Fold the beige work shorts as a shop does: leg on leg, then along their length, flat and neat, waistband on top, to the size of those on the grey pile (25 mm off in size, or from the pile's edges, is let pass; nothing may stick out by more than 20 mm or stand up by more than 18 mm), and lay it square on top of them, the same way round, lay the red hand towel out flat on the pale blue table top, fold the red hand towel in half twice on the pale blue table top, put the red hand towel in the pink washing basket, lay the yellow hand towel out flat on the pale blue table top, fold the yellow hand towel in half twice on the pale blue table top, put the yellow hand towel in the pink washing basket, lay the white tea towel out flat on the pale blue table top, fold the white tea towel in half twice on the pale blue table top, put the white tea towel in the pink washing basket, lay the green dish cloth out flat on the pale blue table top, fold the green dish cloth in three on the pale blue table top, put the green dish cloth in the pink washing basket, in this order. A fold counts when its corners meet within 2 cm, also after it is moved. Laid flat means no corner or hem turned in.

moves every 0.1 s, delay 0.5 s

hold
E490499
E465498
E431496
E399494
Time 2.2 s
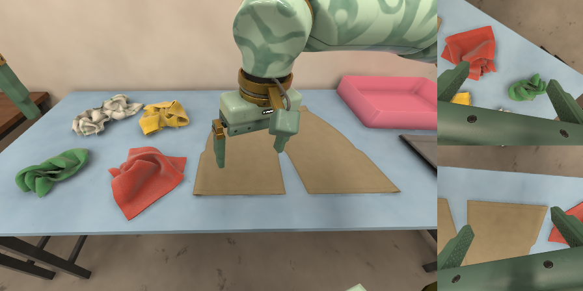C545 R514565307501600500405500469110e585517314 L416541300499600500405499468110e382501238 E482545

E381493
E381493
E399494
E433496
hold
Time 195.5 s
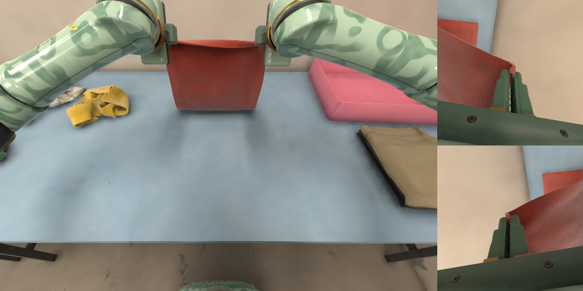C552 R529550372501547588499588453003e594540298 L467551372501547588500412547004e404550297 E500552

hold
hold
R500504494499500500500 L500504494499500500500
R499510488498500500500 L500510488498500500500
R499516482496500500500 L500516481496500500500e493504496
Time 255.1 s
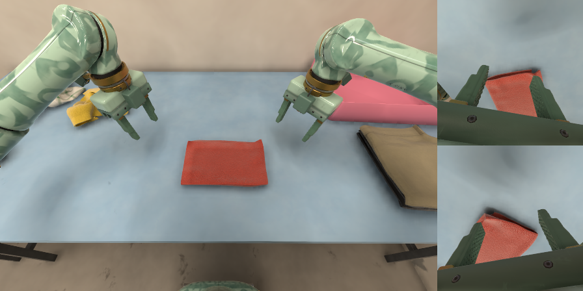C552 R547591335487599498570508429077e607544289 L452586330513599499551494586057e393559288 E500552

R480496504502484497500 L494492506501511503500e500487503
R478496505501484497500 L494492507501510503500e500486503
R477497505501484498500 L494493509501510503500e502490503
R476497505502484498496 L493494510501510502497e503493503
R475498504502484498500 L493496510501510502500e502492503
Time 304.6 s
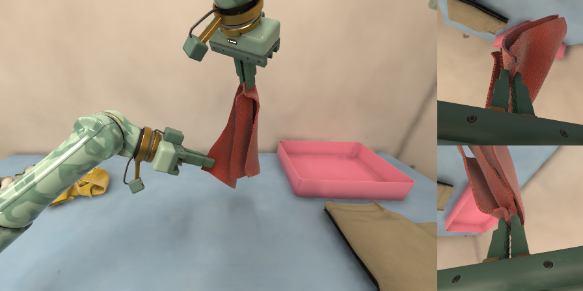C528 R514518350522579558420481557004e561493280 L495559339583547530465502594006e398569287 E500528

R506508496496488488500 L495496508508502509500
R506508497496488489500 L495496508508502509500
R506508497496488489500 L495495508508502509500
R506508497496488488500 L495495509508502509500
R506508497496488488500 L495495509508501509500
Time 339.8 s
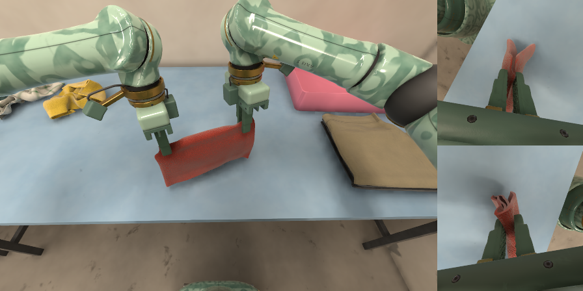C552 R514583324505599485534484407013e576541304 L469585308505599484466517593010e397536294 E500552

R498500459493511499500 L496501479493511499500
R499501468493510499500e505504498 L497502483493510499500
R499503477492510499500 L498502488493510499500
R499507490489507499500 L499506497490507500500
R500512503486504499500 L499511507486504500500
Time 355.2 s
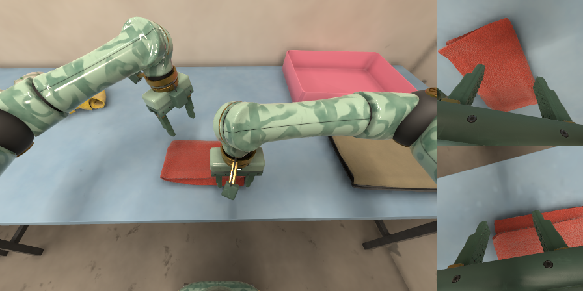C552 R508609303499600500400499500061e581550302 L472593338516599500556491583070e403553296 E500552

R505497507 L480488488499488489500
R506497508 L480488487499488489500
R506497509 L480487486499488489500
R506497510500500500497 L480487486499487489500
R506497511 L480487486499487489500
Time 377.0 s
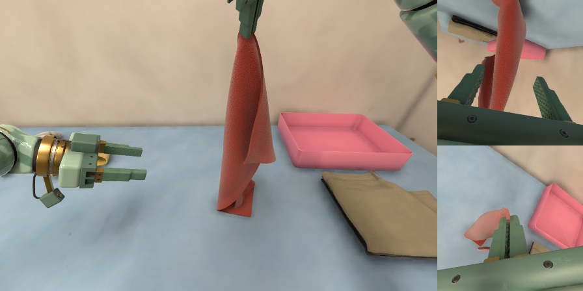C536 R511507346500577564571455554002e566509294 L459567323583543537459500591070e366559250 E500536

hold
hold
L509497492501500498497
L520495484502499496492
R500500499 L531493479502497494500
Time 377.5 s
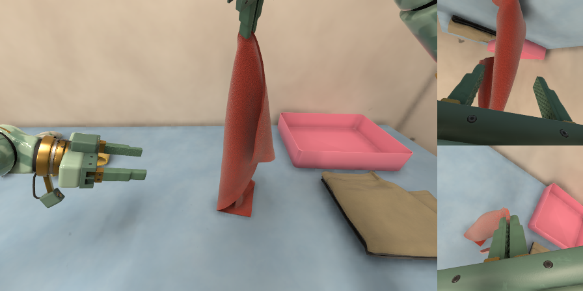C536 R511507346500577564571455554002e566509294 L459567323583543537459500591070e366559250 E500536

L538492478502497492495
L541493481502497491500
L541494486502498491495
L540495491502498491500
L539496496502497491495
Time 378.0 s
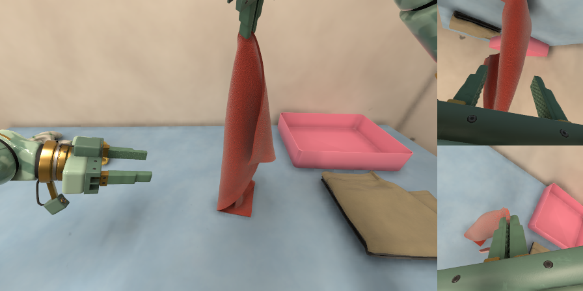C536 R511507346500577564571455554002e566509294 L466565318584538540457501590062e366560250 E500536

L538498500502497492500
L537499505501498495495
L535503514
L534505521
L527506522
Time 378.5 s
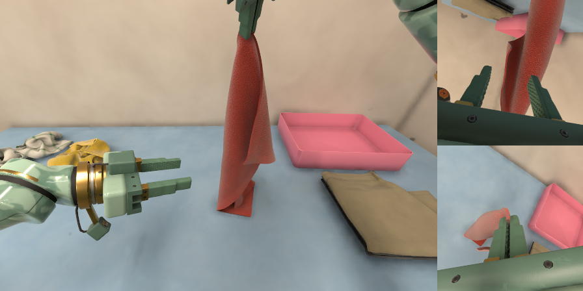C536 R511507346500577564571455554002e566509294 L487562311587522544454505589047e376573261 E500536

L519505518
L509503510
L502501503501500500497
L499500500
hold
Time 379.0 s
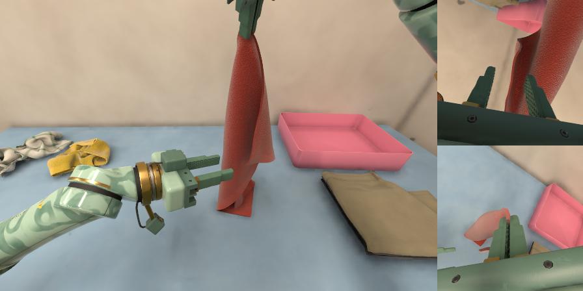C536 R511507346500577564571455554002e566509294 L505563319587517546453507588042e395585274 E500536

hold
hold
hold
hold
hold
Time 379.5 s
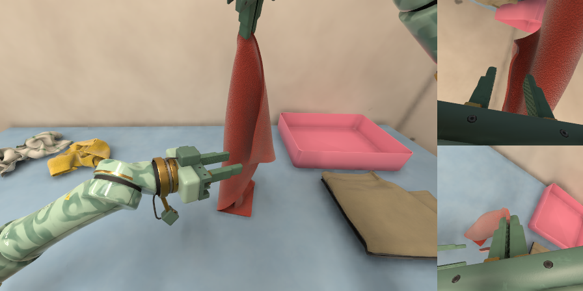C536 R511507346500577564571455554002e566509294 L508564321587517546453506588039e397586276 E500536

L503500502
L507501504
L512502506499500500500
L515503508
L516503509
L516503509
L515503509
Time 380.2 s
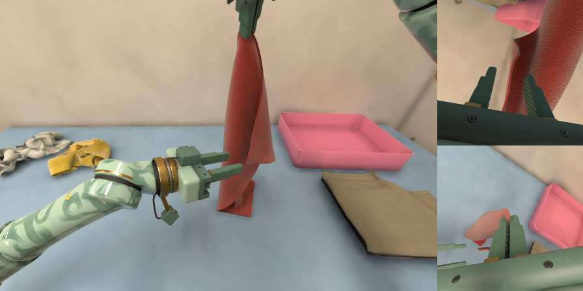C536 R511507346500577564571455554002e566509294 L509565322587517546453506588039e399586277 E500536

L515503508
L512502507
L509501505
L505500502
hold
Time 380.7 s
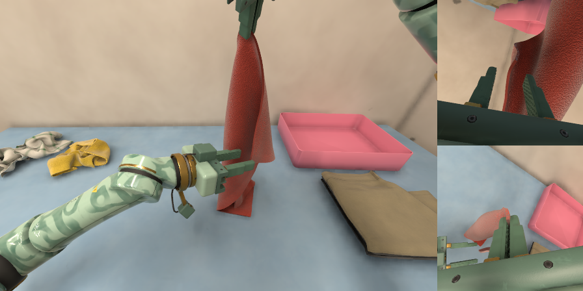C536 R511507346500577564571455554002e566509294 L516566326587517545453507588039e405587280 E500536

hold
hold
hold
L499500500500500500480
L499499500500499500461
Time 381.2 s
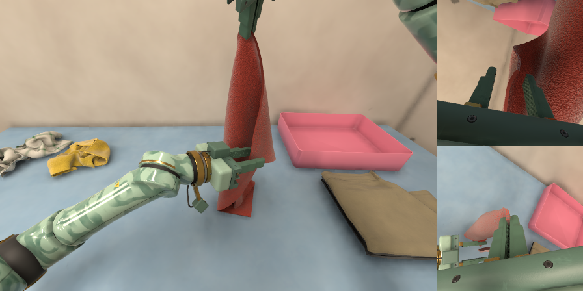C536 R511507346500577564571455554002e566509294 L522567330587517545453507588039e411588283 E500536

L498499501
hold
hold
hold
hold
hold
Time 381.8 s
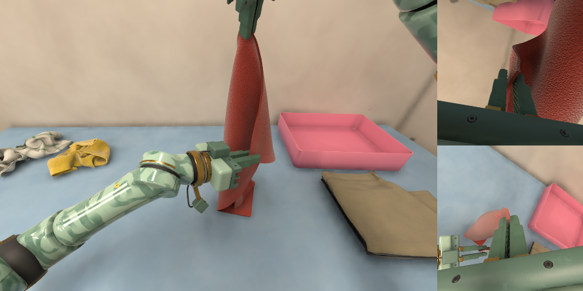C536 R511507346500577564571455554002e566509294 L521567330587517546452507588003e411588283 E500536

hold
R502499499501502502500 L494497500501500502500
R505499500501506505500 L486495500501499504500
R507499500501510509500 L479491500502499507500
R509499500501512511500 L474488500504499509500
R510499500501514512500 L472487501504499511500
R510499500501514512500 L472487502504498511500
R509499500501514512500 L473486502504498511500
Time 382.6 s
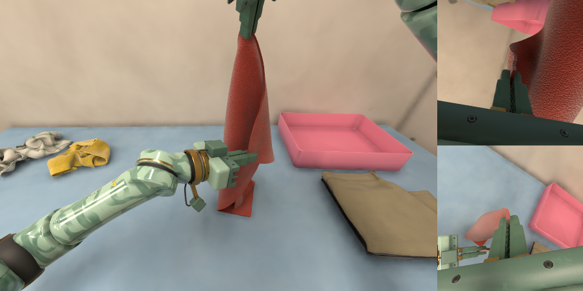C536 R512507346500576565574457551002e568509294 L518567330586519547451505587003e408586283 E500536

R508499500501515513500 L474486502504498510500
R508499500501515513500 L476486502504498510500
R508499500501514512500 L478485503504498511500
R507499501501514512500 L479485503504498511500
R507499501501514513500 L480484503504498511500
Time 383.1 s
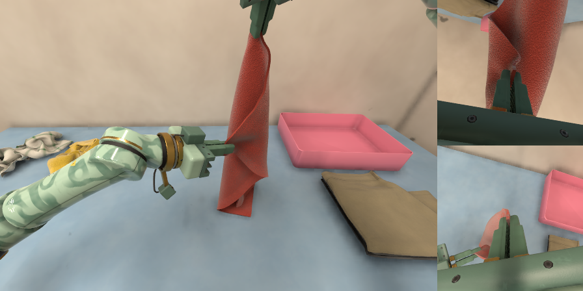C536 R517507347499575566592474530002e573508293 L504560331580531551449490586003e397573284 E500536

R505499501502513513500 L481484504504498511500
R505498501502513513500 L482483505504498512500
R505498501503513513500 L483483505504498512500
R504498501503513513500 L483482506505498512500
R504499501503513514500 L483481507505498513500
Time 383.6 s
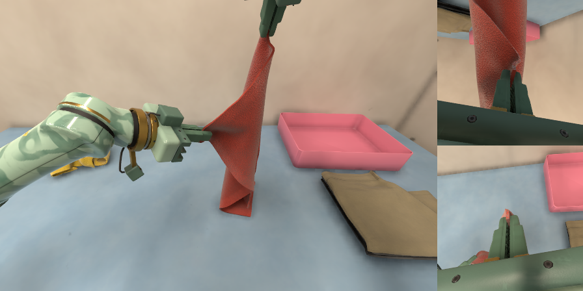C536 R520507347499574567600497504002e578506291 L492553333571542557450474582003e390560283 E500536

R504499502503513514500 L483481508504497513500
R504499502503513513500 L485480509504497512500
R504498502503513513500 L485480510505498512500
R503498502503513513500 L486479509505498513500
R503498502503513513500 L488479509505498513500
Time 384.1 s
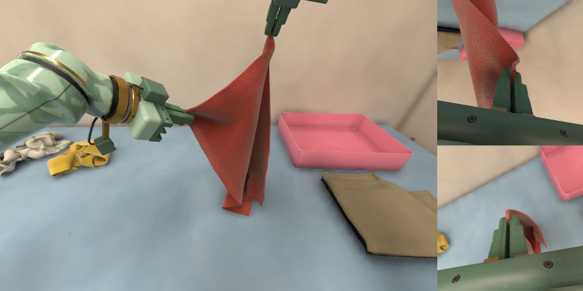C536 R523507348498571570596522481002e582506289 L483544337558552563455456578003e388547284 E500536

R504498502503513514500 L490480510505497512500
R504498503504513514500 L491480510505497512500
R503498503504512514500 L493480510504498512500
R503498503503512514500 L494479509504498512500
R503498504503511514500 L495479509505498512500
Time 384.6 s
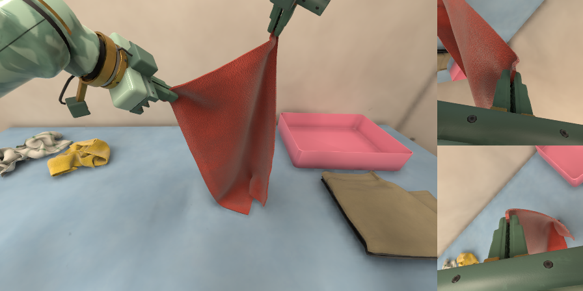C536 R525506350499567574580545461002e584506288 L475534342542558570464441572003e390536286 E500536

R503497504504511515500 L495479510505497512500
R503498505504511515500 L495480510505497512500
R503498506504511515500 L496480510505498512500
R503498506504511515500 L496479510504498511500
R503497506504511515500 L496479510504498511500
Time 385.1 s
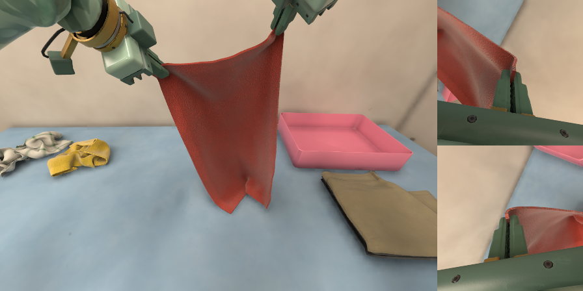C536 R526505352499563578555565448002e586506287 L471524348526560576475428565003e396526288 E500536

R503497507504510515500 L496479511505498512500
R502498507504510514500 L497480511505498511500
R502498506503509512500 L498483509504498509500
R501498504502506508500 L498487506503499507500
R501499502502503504500
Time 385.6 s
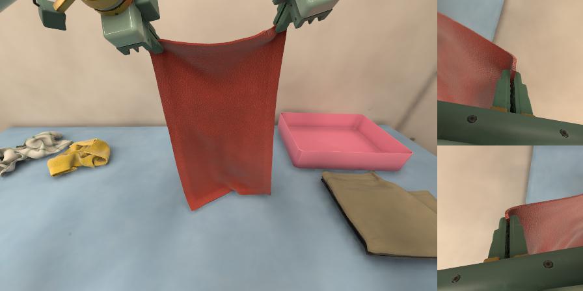C536 R528504356498557582524580445002e588507287 L469513354510558581489420558003e403517289 E500536

R500499500501501502500 L500497500
R500499499
hold
hold
hold
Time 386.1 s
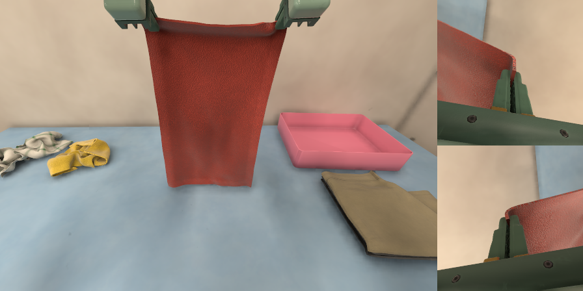C536 R529504359499553585501585447002e588508288 L468506359500554584500416554003e409512290 E500536

hold
hold
hold
hold
hold
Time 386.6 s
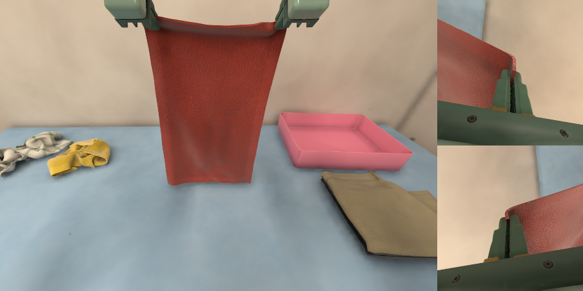C536 R529504359499553585501585447002e589508288 L468505359500553585499415553003e409513290 E500536

hold
hold
hold
hold
hold
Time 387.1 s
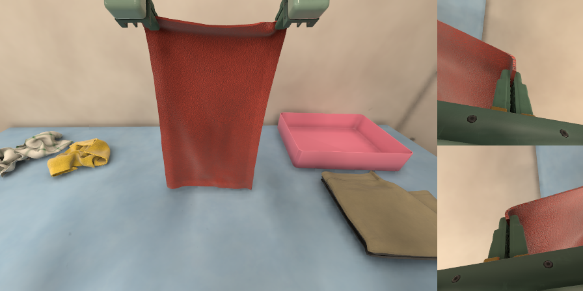C536 R529504359499553585501585447002e589508288 L468506359500553585499415553003e409513290 E500536

hold
hold
hold
hold
hold
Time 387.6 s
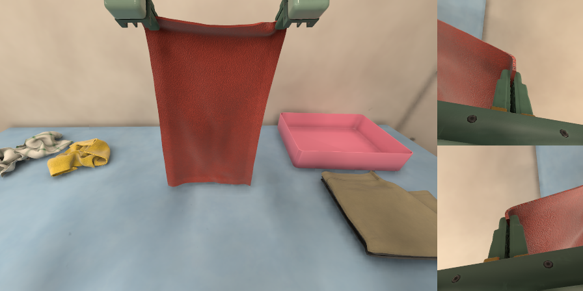C536 R529504359499553585501585447002e589508288 L468506359500553585499415553003e409513290 E500536

hold
hold
hold
hold
hold
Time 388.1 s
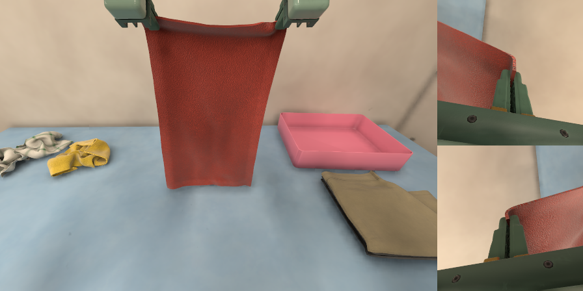C536 R529504359499553585501585447002e589508288 L468505359500553585499415553003e409513290 E500536

hold
hold
hold
hold
hold
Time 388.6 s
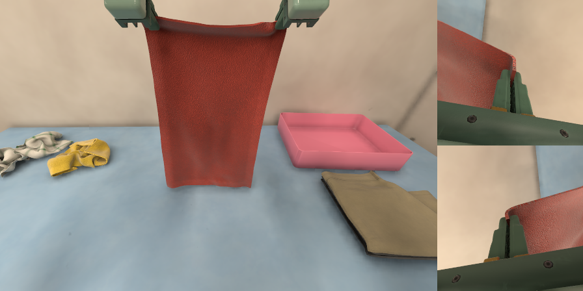C536 R529504359499553585501585447002e589508288 L468506359500553585499415553003e409513290 E500536

hold
hold
hold
hold
hold
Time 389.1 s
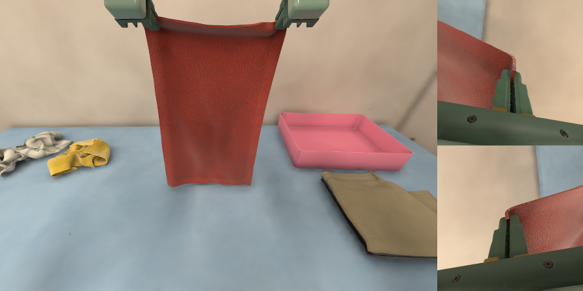C536 R529504359499553585501585447002e589508288 L468506359500553585499415553003e409513290 E500536

hold
hold
hold
hold
hold
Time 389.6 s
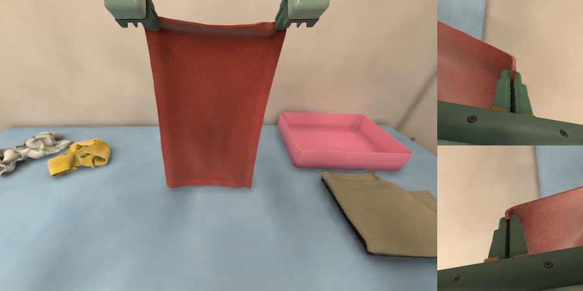C536 R529504359499553585501585447002e589508288 L468506359500553585499415553003e409513290 E500536

hold
hold
hold
hold
R500498506502501500500 L499498506502500501500
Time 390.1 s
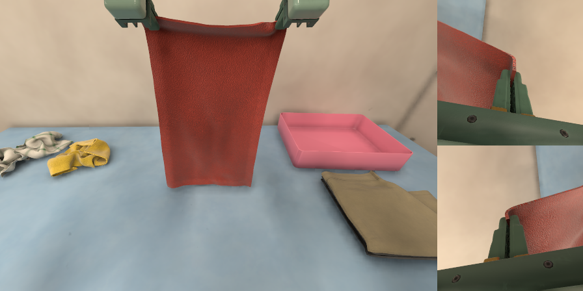C536 R529504359499553585501585447002e589508288 L468506359500553585499415553003e409513290 E500536

R500497515503501500500 L499497515504500501500
R500497525505500500500 L499496525506500500500
R500497532507500500500 L498495531508500500500
R501497534508500500500 L499496534508500501500
R500496534509500500500 L498495534509499501500
R500496534509500500500 L498496534509499500500
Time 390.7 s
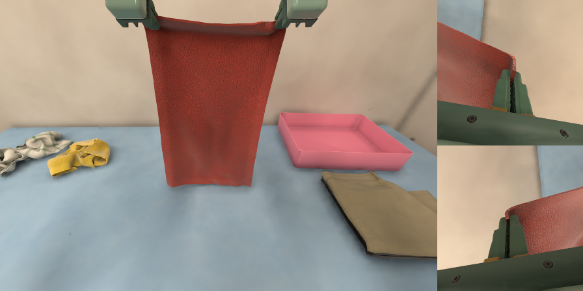C536 R529503361500551586500586449002e588508288 L468505361500552585500415552003e409513290 E500536

R500497534508500500500 L498496534509500500500
R500497534508500500500 L498497534509500500500
R500497534509500500500 L498496534509500500500
R500498534510500500500 L498497534509500500500
R500499534510500500500 L497498534510500500500
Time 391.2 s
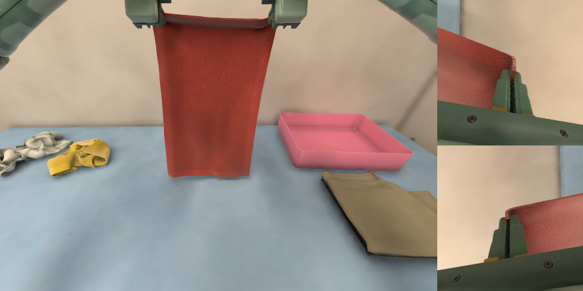C536 R529502380500540592500592460002e581514294 L467503380499540592500408540003e415519295 E500536

R500499534510500500500 L497499534511499501500
R499500533510500500500 L497501533510499501500
R499502533510500500500 L498502533510500500500
R499503533510500500500 L497502533510500500500
R499503527508500500500 L497502527509500500500
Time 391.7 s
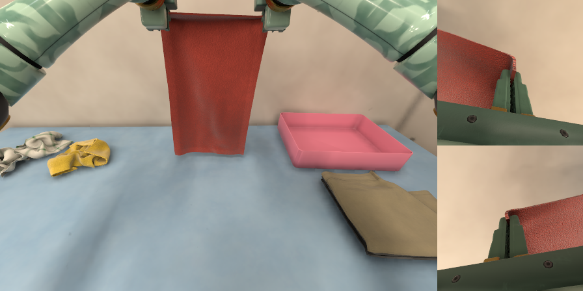C536 R529501399500526597500597474002e572519297 L466502398499526597500403526003e423522298 E500536

R500501518506500499500 L498501519506500500500
R501499508 L499499508504499500500
R501498502502501500500 L499497501502499500500
L499498499
R500498499
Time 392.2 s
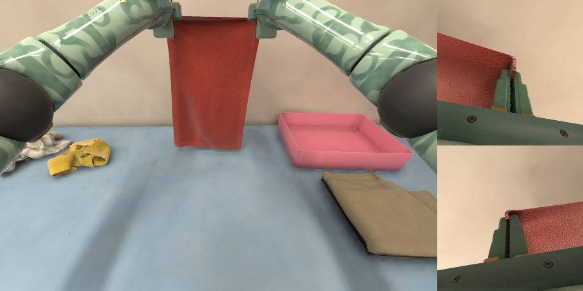C536 R528503416499510599500599490002e557522299 L466504416499510600500400510003e436524300 E500536

hold
hold
hold
hold
E500507
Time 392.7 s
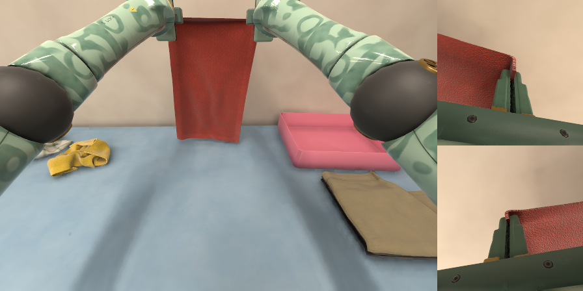C536 R528503419500507600500600493002e551522299 L466504418499507600500400507003e440524300 E500536

E500526
E500548
E500558
E500546
hold
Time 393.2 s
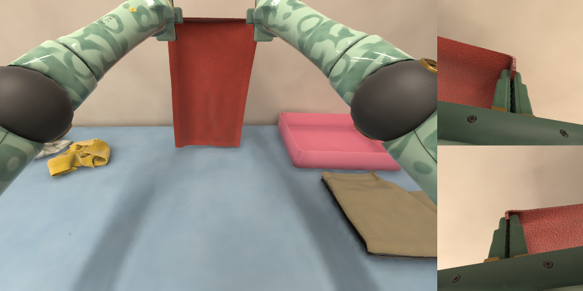C536 R528503419500507600500600493002e551522299 L465504418499507600500400507003e440523300 E500536

hold
hold
hold
L500499499
hold
